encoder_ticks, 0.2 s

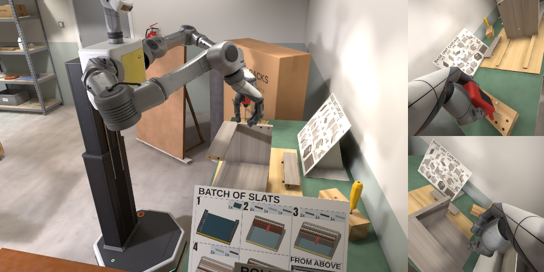R joints 65 69 -46 112 76 -83 46, 652 -288 1109, -18 0 -98, 97 18 -17, 20, tips 15 32 135, 25 69 136, 7 68 135, -11 69 132. L joints 49 91 -62 114 89 -37 1, 594 429 956, -1 0 -100, -83 56 1, 35, tips 14 -25 134, 29 -75 136, 7 -78 135, -11 -66 130. Torso joints 857. Base. Camera 732 -1196 1509, -21 87 -45, 97 22 -3
2782,2834,1530,3327,2913,1103,2571,20,15,32,135,25,69,136,7,68,135,-11,69,132,2602,3082,1343,3340,3059,1630,2060,35,14,-25,134,29,-75,136,7,-78,135,-11,-66,130,857,0,0,2048

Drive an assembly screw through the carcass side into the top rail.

2783,2834,1530,3327,2913,1102,2571,20,15,32,135,25,69,136,7,69,135,-11,69,132,2600,3080,1343,3337,3057,1631,2059,20,20,-75,110,22,-43,123,6,-58,127,-12,-66,130,857,0,0,2048
